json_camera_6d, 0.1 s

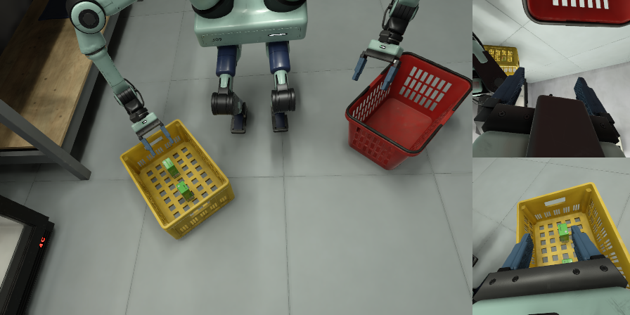R -277 -40 1115, 55 82 16, -81 57 -14, 70. L 444 -252 991, -29 89 36, 66 46 -60, 94. Camera 1191, -13 -48 -87
{"right": {"position": [-0.277, -0.040, 1.115], "rotation": [0.207, 0.056, -0.977, -0.810, 0.570, -0.139], "gripper": 0.070}, "left": {"position": [0.444, -0.252, 0.991], "rotation": [0.696, -0.062, 0.715, 0.655, 0.461, -0.598], "gripper": 0.094}}

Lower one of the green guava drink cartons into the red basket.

{"right": {"position": [-0.252, 0.017, 1.144], "rotation": [0.312, 0.173, -0.934, -0.807, 0.567, -0.165], "gripper": 0.070}, "left": {"position": [0.470, -0.270, 1.040], "rotation": [0.748, -0.243, 0.618, 0.654, 0.430, -0.622], "gripper": 0.094}}
